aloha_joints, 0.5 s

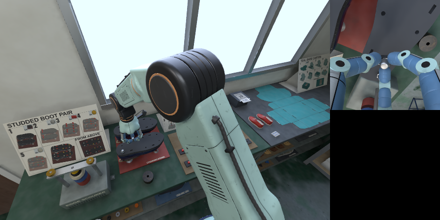R joints -21 31 95 -2 49 -155, 489 188 188, 0 0 -100, -100 5 0, 12, tips 0 -15 145, 12 6 146, -12 7 146. Torso joints 309. Base. Camera 47 181 767, 69 -26 -68, -35 -94 0
[-0.363, 0.543, 1.660, -0.041, 0.856, -2.701, 0.08, 0.000, -0.015, 0.145, 0.012, 0.006, 0.146, -0.012, 0.007, 0.146, 0.309, 0.000, 0.000, 0.000]

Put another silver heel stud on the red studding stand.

[-0.458, 0.658, 1.500, -0.049, 0.902, -2.869, 0.00, 0.000, -0.009, 0.143, 0.003, 0.002, 0.141, -0.003, 0.002, 0.141, 0.309, 0.000, 0.000, 0.000]
